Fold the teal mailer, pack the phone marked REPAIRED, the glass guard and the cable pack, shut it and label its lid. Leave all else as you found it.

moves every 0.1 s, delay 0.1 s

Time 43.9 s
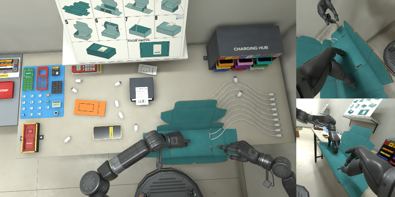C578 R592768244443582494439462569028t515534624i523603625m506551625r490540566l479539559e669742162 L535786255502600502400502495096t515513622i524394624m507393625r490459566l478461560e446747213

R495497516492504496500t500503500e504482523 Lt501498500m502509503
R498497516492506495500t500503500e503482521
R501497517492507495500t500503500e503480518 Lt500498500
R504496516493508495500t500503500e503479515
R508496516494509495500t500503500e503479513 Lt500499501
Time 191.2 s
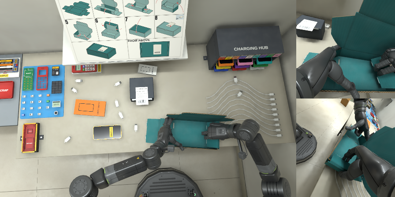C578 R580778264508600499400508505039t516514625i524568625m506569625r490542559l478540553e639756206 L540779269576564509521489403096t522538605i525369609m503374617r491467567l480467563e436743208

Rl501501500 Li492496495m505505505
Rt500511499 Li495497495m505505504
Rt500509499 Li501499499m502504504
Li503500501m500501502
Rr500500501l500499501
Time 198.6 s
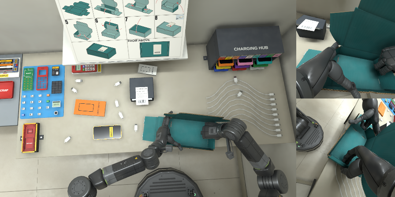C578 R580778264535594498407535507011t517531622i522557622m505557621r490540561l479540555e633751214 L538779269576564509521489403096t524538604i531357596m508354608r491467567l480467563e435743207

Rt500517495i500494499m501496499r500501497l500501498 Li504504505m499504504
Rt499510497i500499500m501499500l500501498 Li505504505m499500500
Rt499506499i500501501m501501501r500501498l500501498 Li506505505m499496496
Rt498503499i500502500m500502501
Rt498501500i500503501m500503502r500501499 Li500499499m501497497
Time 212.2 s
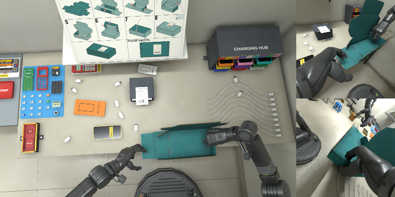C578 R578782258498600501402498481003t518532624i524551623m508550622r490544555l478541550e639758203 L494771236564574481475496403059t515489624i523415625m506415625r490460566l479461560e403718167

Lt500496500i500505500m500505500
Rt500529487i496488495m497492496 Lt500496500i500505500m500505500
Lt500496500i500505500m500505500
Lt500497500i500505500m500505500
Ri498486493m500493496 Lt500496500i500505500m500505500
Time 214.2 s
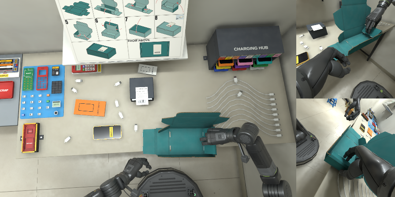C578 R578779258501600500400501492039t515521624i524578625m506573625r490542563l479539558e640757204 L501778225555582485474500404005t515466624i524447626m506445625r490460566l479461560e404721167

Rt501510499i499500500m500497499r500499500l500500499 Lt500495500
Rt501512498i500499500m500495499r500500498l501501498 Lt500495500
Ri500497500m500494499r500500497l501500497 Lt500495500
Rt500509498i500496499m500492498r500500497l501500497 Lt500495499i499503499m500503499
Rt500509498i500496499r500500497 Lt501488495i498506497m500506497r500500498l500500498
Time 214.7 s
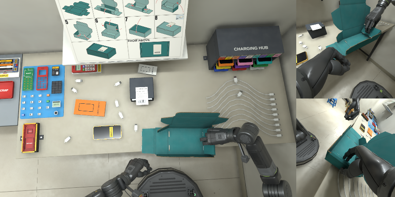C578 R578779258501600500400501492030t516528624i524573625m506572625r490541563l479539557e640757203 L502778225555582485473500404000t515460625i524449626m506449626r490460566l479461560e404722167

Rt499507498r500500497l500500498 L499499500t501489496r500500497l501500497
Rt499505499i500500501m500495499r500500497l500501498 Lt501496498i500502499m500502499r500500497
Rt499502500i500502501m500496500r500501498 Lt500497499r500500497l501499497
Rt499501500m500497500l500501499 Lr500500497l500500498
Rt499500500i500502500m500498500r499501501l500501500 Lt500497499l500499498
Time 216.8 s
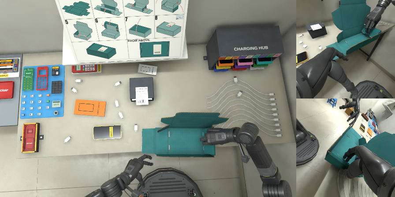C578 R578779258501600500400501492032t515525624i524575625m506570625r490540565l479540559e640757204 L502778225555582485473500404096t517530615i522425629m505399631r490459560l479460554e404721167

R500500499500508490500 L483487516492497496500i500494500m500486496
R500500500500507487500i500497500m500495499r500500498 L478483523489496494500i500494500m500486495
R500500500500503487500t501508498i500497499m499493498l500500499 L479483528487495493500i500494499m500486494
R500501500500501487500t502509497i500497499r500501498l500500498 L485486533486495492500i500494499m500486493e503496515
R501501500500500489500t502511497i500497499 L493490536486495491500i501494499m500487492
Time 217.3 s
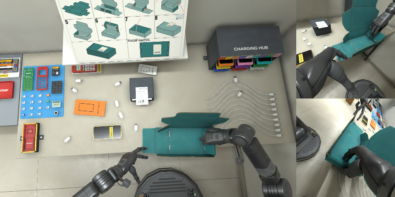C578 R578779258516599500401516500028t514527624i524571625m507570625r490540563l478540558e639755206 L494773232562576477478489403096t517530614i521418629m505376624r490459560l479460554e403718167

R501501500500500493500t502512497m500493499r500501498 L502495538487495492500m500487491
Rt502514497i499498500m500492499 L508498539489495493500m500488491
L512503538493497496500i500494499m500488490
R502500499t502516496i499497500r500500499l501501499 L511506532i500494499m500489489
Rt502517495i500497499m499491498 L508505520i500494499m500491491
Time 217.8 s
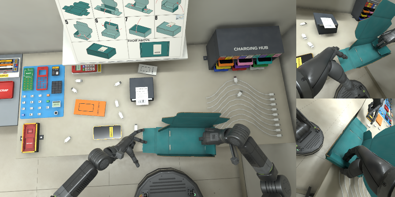C578 R578779258525597500403525500027t515527625i523568625m507569625r490541561l478540556e638754209 L495771250572562469482473405096t517530614i522416629m505356611r490459560l479460554e408721181

Rt502518494r500500499l501501499 Li500494499
Rt502519494i500496499m499489497r500500499l500500499 Li500494499
Rt502520494r500500498l500500499
Rt503521493l500500499 Li501494499
Rt503522493i500495499m499488497r500501498l500501499 Li501494499
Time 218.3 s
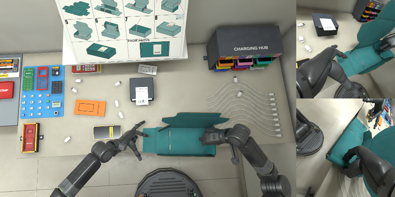C578 R579779258525597500403525500026t514528624i523567624m506569625r490541559l479540554e638754209 L496772255572562469482473405096t517530614i522414629m505347602r490459560l479460554e410722186

Rt503523492m499487496l500501499 Li501494499
Lt500502499i500491498m500501501r500500502
Rt503525491i499494498m500486495l500500499 Lt498503497i500475491m500505503r499501515l501502506
Lt500505494i499466484m500515506r497480545l500497531
Rt503527490i499493498m499485495r499500499l500500499 Lt499506493i499468483m499520505r496434551l495465550
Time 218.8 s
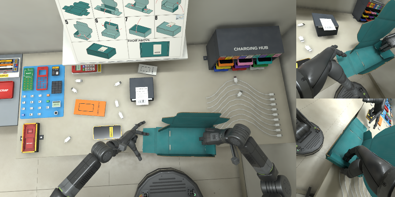C578 R579779258525597500403525500025t514528624i523567624m507569625r490542558l478541553e638754209 L496772255572562469482473405096t516531614i522399626m505350605r490461569l480461558e410722185

Lt500503495i499480486m499513502r496412528l488424531
Lt498501497i499493493r500429501l489421503
Rt504528490m499484495r500501499l500501499 Lt500501499i500495495m500503500l495448482
Lt497500499m500503500r501489494l501483487
Lt498500499i503502503m501504505r499504505l501503503
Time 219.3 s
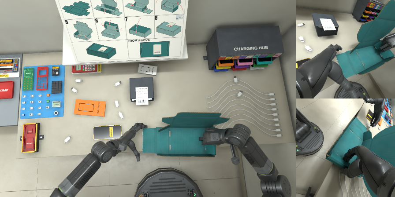C578 R579779258525597500403525500025t514528624i523567624m506569625r490543557l478542551e638754209 L496772255572562469482473405096t515536607i521372609m504368609r487373606l467381590e410722185

Rt504526491m500485495r500500499 Li505495497m501504505r499508506l499504504
Rt504525491 Li504494496m501504505r498512506l496510509
Rt503524491i500494499 Li502491493m500501503r497513506l495511508
Rt503524492i499495499m499486495 Li501495496r494513505l496511508
Rt503523492 Li501497498m500498501r496513504l496512507
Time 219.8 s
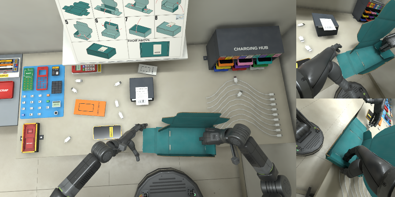C578 R579779258525597500403525500025t515528624i523567624m507569625r490543556l478542551e638754209 L496772255572562469482473405096t513536606i526364603m505372615r483387615l464393600e410722185

Li501497498m500496499r498513503l497512506
Lm500496499r501513503l497512505
Li500497498m500496499r501513502l499512504
Li500497497m500496499r502513501l501512504
Li500498498m500496499r502513500l503511503
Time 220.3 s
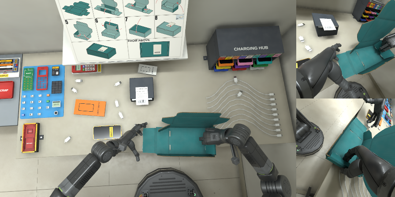C578 R579779258525597500403525500025t515528624i523567624m506569625r490543556l478542551e638754209 L496772255572562469482473405096t513536606i526360601m504367614r482406619l460409607e410722185

Lm500496499r502513500l504511502
Lm500496499r501513499l505511501
Rt503521493i500496499m499487496 Lm500496498r501512498l505511501
Rt501510497i500498499m500494498 L501499501m500496498r502512497l505511500
Rt500499500i500501500m501500500 L503499503499501500500m500496498r502512497l505511499
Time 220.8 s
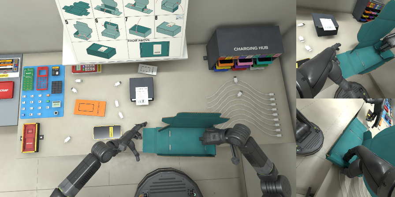C578 R579779258525597500403525500025t514528624i523567624m506569625r490543556l478542551e638754209 L496772255572562469482473405096t513536606i526359599m504360612r485426617l467427610e410722185

Rm500501500 L505499504498502500500m500496498r502511496l504511499
Rt500499500i500501500m500502500 L506500505498502501500m500496498r501511496l504510498
Ri500501500 L507500505499502501500m500496497r501511495l504510497
L506500505499502501500m500496497r501510494l504510497
L509500504m500496497r502510494l504510496
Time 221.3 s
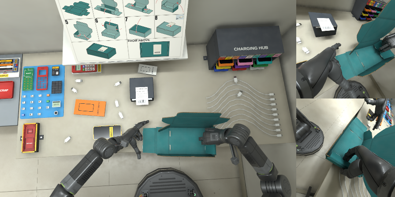C578 R579779258525597500403525500030t514525624i523569624m507571625r490543556l478542551e638754209 L499773258571562465480470407096t513536606i526359599m504353608r487443611l473444607e412723189

Rt500502500 L513500503499501500500r502509493l504509496e507498512
Rt501503500i501504502m500501501r500497510l501497509 L517501502m500498498r501509493l504509495
Rt501507499i501501501m500498500r500498509l501497507 L518501502m500499499r501508493l504509494
Rt501508498i500499500r500499505l501498504 L518502502r500508492l504508494
Ri500496499m500496499r500501498l501501498 L518501502r500507492l504508494
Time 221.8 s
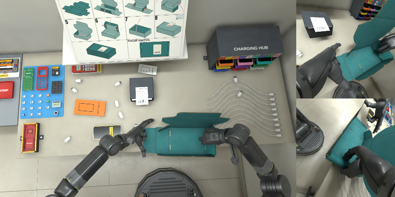C578 R579779258526597500403526500030t515527625i524571625m507572625r490540564l478539558e638754209 L505773259570561463479469407096t513536606i526359599m504349604r489457600l479458600e416723194

Rt500505499i500498500m500497500 L519501501r501507492l504507493
Rt500503499r500500497l500501498 L522501499r501506491l505506493
Rr500500499 L525501498r501505491l504505494
Ri499500500m500498500 L527501498r501505491l503504495
Rt500502500m500499500r500500501l501499501 L525500498501498500500r501504491l502502496
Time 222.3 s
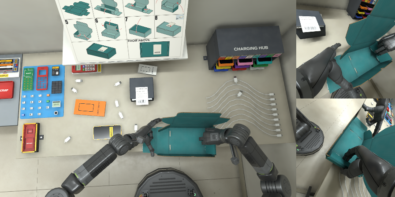C578 R579779258526597500403526500029t515527624i524570625m507572625r490541560l478541555e638754209 L515774260570561464479469407096t513536606i526359599m504349604r490467587l482468591e420724200

Ri500501500 L521500497502495500500r501504491l502501496
Rr500500502l501499502 L518500496503493500500r500503492l502500497
L517500496503492500500r500501493l502500497e504494506
Rr500500502 L516501495503491500500r500500495l502500497e505497506
Rl500500501 L514500496502490500500r500499496l502500497
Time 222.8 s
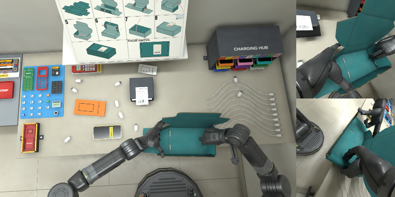C578 R579779258526597500403526500030t515526625i524571625m507572625r490541563l479539557e638754209 L525775259573562472487472405096t513536606i526359599m504349604r491471575l482471585e423723204

Rt500502500 L513500496502488499500r500499496l502500497
Rr500500501l500500501 L512500497503487499500r500499496l502500497
Rt500501500 L512500498503487500500r500498496l502499497
Rl500500501 L512500498503488500500l502499497
Ri500501500r500500501 L510500498503490500500r499498497l501499497
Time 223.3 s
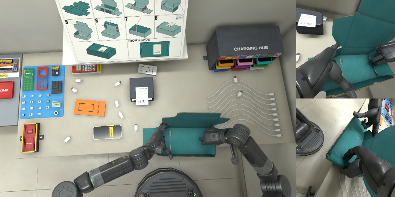C578 R579779258526597500403526500030t515526625i524571625m507572625r490541564l479539558e638754209 L531776259577563489506476403096t513536606i526358599m504349604r491469570l483471580e425729204

Rm499500500 L505502498504495500500i501500501l501499497
L502502499505498500500i501501502l501499497
L501503498505500501500i501502503m500500501l501499496
L501502498504500501500i502503502l501500496
Li503497496m500501501l501500496
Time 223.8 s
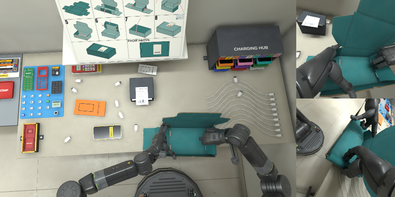C578 R579779258526597500403526500032t515525625i524572625m506572625r490541565l479539558e638754209 L533777259577564499513483402096t513536606i526359600m504348604r491467567l482470575e427735203

Rm501500500 Ll502499496
Li503496494m499499498
Li502498497m499499498l501499497
L500499499i500500499l501499497
L501500497i498502503m499501500l501499497
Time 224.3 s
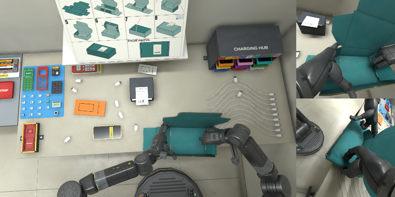C578 R579779258526597500403526500032t515525625i524572625m507572625r490541565l479539558e638754209 L533777258577564499513483402096t513536606i528356595m504348603r491467567l481470570e427736203

L503501495i497504505m500501501l501499497
L503503495503500500500i497503505m501501502l501499497
L503505496505500500500i498504505m502503505l501499497
Li500504504m502504505l501498497
L502503498i503504504m502504505l501498497
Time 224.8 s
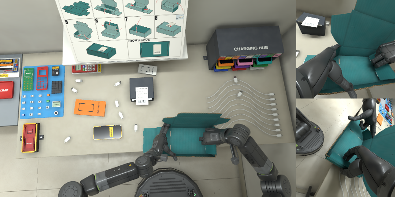C578 R579779258526597500403526500032t515525625i524572625m507572625r490541565l479539558e638754209 L534778258577564502513487402096t515537605i524359600m505350606r491467567l481468566e428738202

Li505502502m501502502l501498497
Rt500503499 Li506499499m499499498l501499497
Lt496499502i505500499m497496495l501499498
Ri500499500 Lt488491508i499507507m497504503
Rt499507499i500498500m499498500r500500499l500500499 Li496507507m497511509
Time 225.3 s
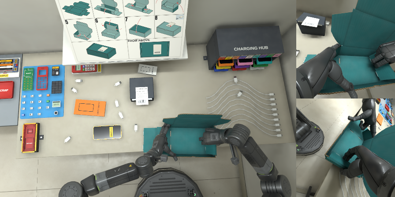C578 R579779258526597500403526500033t515525625i524572625m507572625r490541565l479539558e638754209 L534778257577563502513487402096t516537606i529360600m504350605r491467567l480467563e428739202

Rt500509498i500497500m499497499r500500497l500500498 Li497506507
R500500500t500510498m500496499 Li500505505
Rt500508498m500497499r500500497l501501498 Lt492494503i503504504
Rt499506499m500499500r500500497l501501498
Rt499505499i500501500m500501500r500501498 Lt492494503
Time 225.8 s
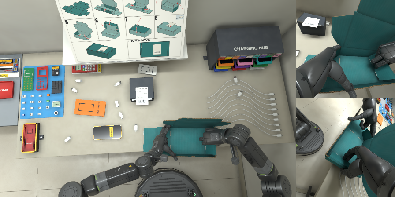C578 R579779258526597500403526500029t515526624i524570625m506570625r490541562l479540556e638754209 L534778257577563502514487402096t512535609i525362604m502362615r491467567l480466563e428739202

Rt499504499r500501500
Rt499504499r500500502l500500501
Rt499503499l500499502
Rr500499502
Rt499505499
Rt500507499i500499500m500498500
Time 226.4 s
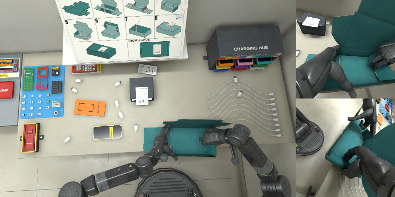C578 R579779258526597500403526500032t515525624i524571625m506571625r490541563l479539557e638754209 L534778257577563502514486402096t512535610i526363604m502362615r491467567l480466563e428739202

Rt500510498i500498499m500497499r500501498l500501498
Rr500500497 L502505501
Rt500508499i500499500 L502505503
Rt499507499m500499500r499501498l500500498 L502505504
L502506504
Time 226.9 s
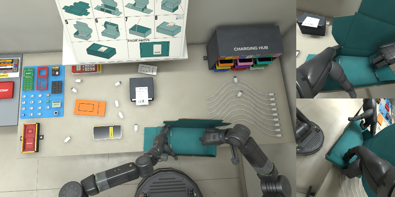C578 R579779258526597500403526500029t515525625i524570625m506569624r490541560l478540555e638754209 L534778258577563502514486402096t512535610i526363605m502362615r491467567l480466563e428739203

Rt499506499m500501501 L502506504
Rt499505499i500501500r500500501l501500501 L502506505e503500503
Rr500499502l501500502
Rt500504499i500502500r500499503
Rm500501500l500499502
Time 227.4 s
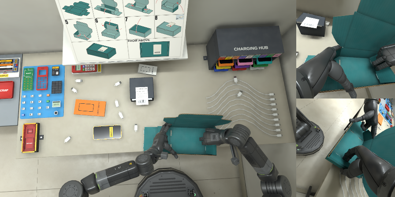C578 R579779258526597500403526500031t515525625i524571625m506570625r490541561l479540555e638754209 L534778260577563502514486402096t512535610i526364605m502362615r491467567l480466563e428737204

Rt500504499r500500502l500499502
Rr500500502
hold
Rt500507499i500499500m500499500 Li500501501m502500500
Rt500508499i500498500m500498500r500500499l501501499 Li497511509m502511507
Rr500500497l501501498 Lm502513508
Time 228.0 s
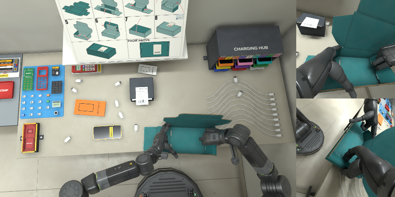C578 R579779258526597500403526500032t515524625i524572625m506571625r490541564l478539557e638754209 L534778260577563502514486402096t512535610i526364605m502362615r491467567l480466563e429738204

hold
Rt499506499m500499499 Lt491494503i500506505m500507503
Rt499505499i500501500 L502506499i501504503
Rr500500501l500500501 Lt491494502i502503502m500503500
Rt499504499m500501500r500500502 Lt490495501m500503500
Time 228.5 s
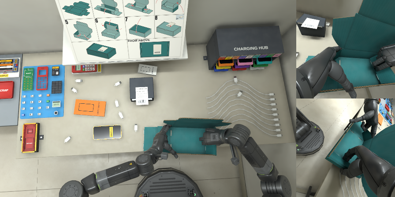C578 R579779258526597500403526500031t515525625i524570625m506570625r490541561l479540555e638754209 L534778260577563503514487402096t512534611i523369610m504375623r491467567l480466563e429738204

Rl500500502
Rr500500502
hold
Rt500506499
Rm500499500r500500499
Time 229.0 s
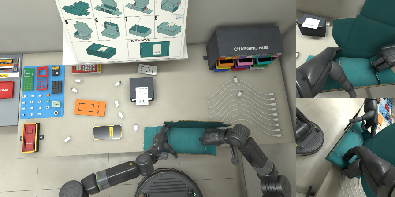C578 R579779258526597500403526500032t515524625i524571625m506571625r490541564l479540557e638754209 L534778260577563503515487402096t511535610i524371611m504377622r491467567l480466563e429738204

Rt500507499i500499500l500500499
Rt499510498i500498500m500497500
R501499500500502499500t500520495i499493499m500493498r500500498
R503499500500503498500t502531489i498487497m499488496r500500497l501500498
R503498500500503497500t503534487i498487496m499487495l501501498
R501498500t503532487i499489497m499489497r500500497l501501498
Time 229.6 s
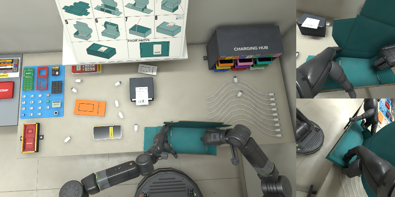C578 R581779258528596499404528503017t515531624i523563624m506563623r490541561l479540555e638754209 L534778260577563503515487402096t511535610i524371611m504377622r491467567l480466563e429738204

R499497500500500498500i500493498r500501497l500501498
R497497500500499498500t501526489i500494499l500500498
R497496500t501526489i500494499m500495499r500501498l500500498
R498497500i499493498m500493498r500501498l500501498
R498497500500500501500t501527488i499492497m500492497
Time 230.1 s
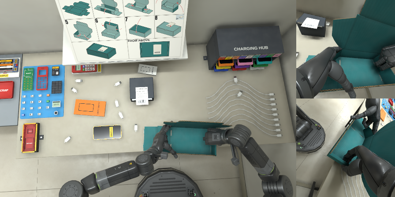C578 R582779258531595499405531503005t516538623i523558623m505558622r490542557l478541552e639753209 L534778260577563503514487402096t510535610i524371611m504377622r491467567l480466563e428738204

R499498500500500502500t501526488i499491497r499501499
hold
Rt500526488
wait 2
R500500500501501504500t499523489i499492497m500492497
R502502500501501508500t499520491i499494498m500494498
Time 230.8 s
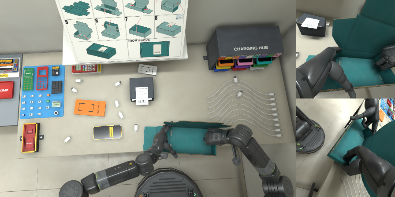C578 R582779258529596499404529503005t516539623i523559624m506559623r489543556l478542551e639753208 L534778260577563503514487402096t511535610i524371611m504377622r491467567l480466563e428737204

R502504499501501510500t498518492i499495498m500495498
R502507500500501510500t498516494i499496499m500496499
R502510500500500511500t498514495m500497499
R502512500500500511500t498513495i499497499
R502513500500500509500t499513495m500498499
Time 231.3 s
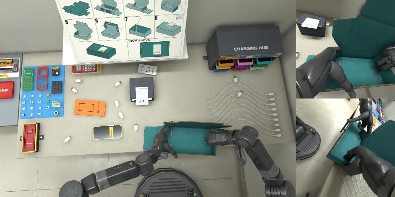C578 R582780258515599500401515505005t514539623i523559624m506558623r489543556l478542551e643755203 L534778260577563503514487402096t511535610i524371611m504377622r491467567l480466563e429737204

R502512500500500506500t500512495
R502512500500500504500i500498499
R502514500499500503500m500499500
R502514500t504514496
Rt504514495i500499500m500499500
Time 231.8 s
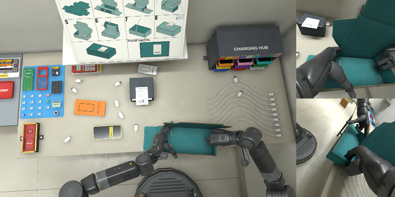C578 R582782258504600502400504505005t513538623i523558623m506558623r489544555l478542551e644757199 L534778260577563503514487402096t511535610i524371612m504377622r491467567l480466563e429738204

hold
hold
R504516499
R505518498t503513496
R506520498i500499500
R506522498t503512496i499500500
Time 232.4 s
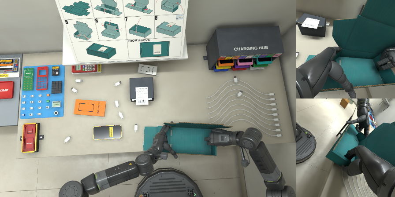C578 R582782258504600504400504504006t514537623i523558623m506558623r489544555l478542551e645758198 L534778260577563503514487402096t511534610i524371612m504376622r491467567l480466563e429738204

hold
Rm499500500
Ri501500500
Ri501500500
hold
Rm501500500
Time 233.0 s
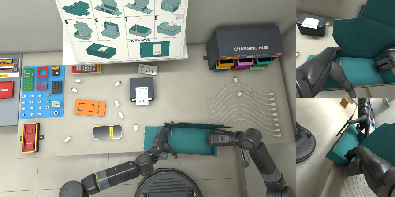C578 R582782258504600505400504504007t515536624i523558624m505558623r489543554l478542551e645758198 L534778260577563502514487402096t511535610i525371612m504376622r491467567l480466563e429738204

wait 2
R504514500t501512496m500501500 L502504500i500502502
R503507500494502502500t501511496i500501500 L501503500
R502506501495501502500 L501502499501499501500
R501507502496499502500t502510497 L499502497501498501500
R500507503497497501500t502510497 L499503494501496500500t493495502i501501501m500503501
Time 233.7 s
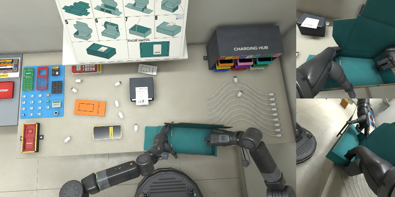C578 R583782258504600503400504504008t514536623i523559624m506559623r489543554l478542551e645758198 L535777259577564503515487402096t509534610i524372612m504376622r491467567l480466563e429738204

R499507504497496501500r500500501 L498503492501495500500
R498507504497495501500 L497504491501494500500
R497507504497495501500 L497504492501495500500
R497507503497495501500 L497504493501495500500
R498507503497496500500m500501501 L498504494501496500500
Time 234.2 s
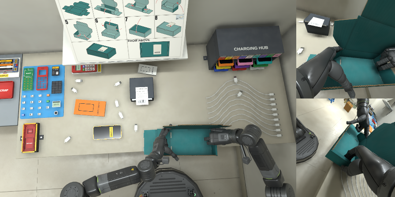C578 R582782259503600503400503495009t516536624i523559624m506559623r490543554l478542551e643757201 L534777256577564509523487404096t509533611i525371612m504376622r491467567l480466563e429741202

R498507502 L498503496
Rt500510497
hold
Li500501501
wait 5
R501509500498502501500
R502512500498504501500t500507498i500502501m500501500r500499503l500499501
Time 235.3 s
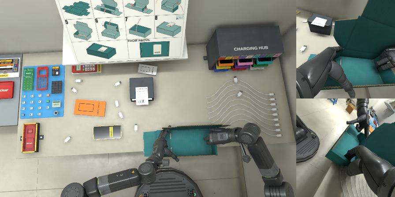C578 R582782259503600503400503492009t516535624i523559624m506560624r490543554l478542551e642757202 L533777255576563512526487404096t509532612i525371612m504376622r491467567l480466563e428743201

Rt499500499i500504501m500503501r500499504l501499503 L499502500499500501500
Rt499494500i501505501m500505501r501496508l502497506 L499500501497500501500
R503512500t499494500i501504501r500498509l501498507 L499498504495500500500
R503512500t499494501m500503501r500498510 L499497506494501500500t495496502
Rt499497501r500499511l500500503 L498496508494500500500
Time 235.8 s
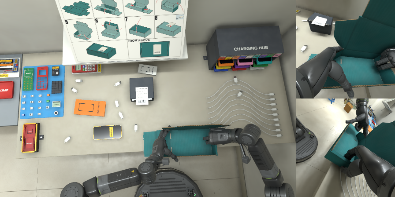C578 R581782259502600504400502495019t516530624i524564625m506564625r490541555l479539556e643757201 L533777255576564510526484405096t505531612i526372612m504376622r491467567l480466563e429741202

Rt500499500r500499511 L497495509494500500500t497496502m500503501
Rt500501500r500499512 L494496509495500500500t495495502m500503501
Rr499500512 L490497509496500500500t494494501e494486501
Rr499500513 L485498507t494494501
Rr499501513 L481499505t494494501
